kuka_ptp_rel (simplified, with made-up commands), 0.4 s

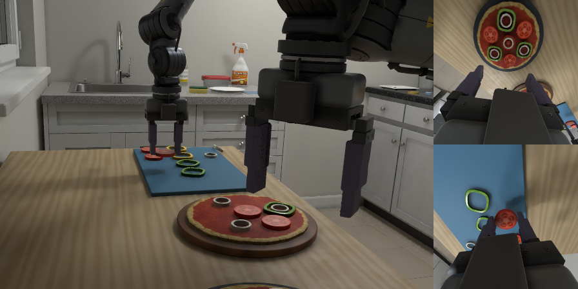R joints 68 56 -115 98 -48 -17 38, 368 -343 924, 0 0 -100, 100 -1 0, 49. L joints -13 16 -11 123 38 -111 18, 333 279 1033, 0 0 -100, 64 -77 0, 94. Torso joints 726. Base. Camera 543 667 1180, -28 -93 -23, -96 28 4

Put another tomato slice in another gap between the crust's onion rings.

R: PTP_REL {A1 -1.27, A2 -7.64, A3 -0.52, A4 9.19, A5 -3.69, A6 -8.95, A7 15.10}
R: GRIP(48.9)
L: PTP_REL {A1 0.01, A2 0.08, A3 -0.04, A4 0.13, A5 -0.02, A6 -0.14, A7 0.11}
SET_torso({t1 -0.9})
